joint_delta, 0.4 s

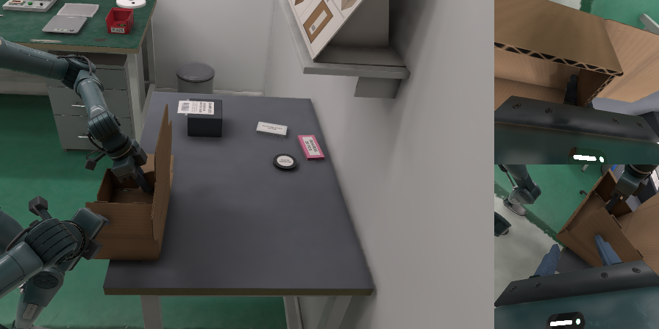R joints 48 58 -59 115 -83 59 -103, 403 -123 922, 5 69 -72, 54 59 60, 66. L joints 53 37 -74 110 -143 83 -112, 474 128 838, 42 -1 -91, 2 100 0, 3. Torso joints 401. Base. Camera 637 -713 1605, 9 77 -63, 100 -6 8

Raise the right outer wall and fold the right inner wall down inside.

R585398419473315554349501 L492498493488494488498501 T499 B500500500
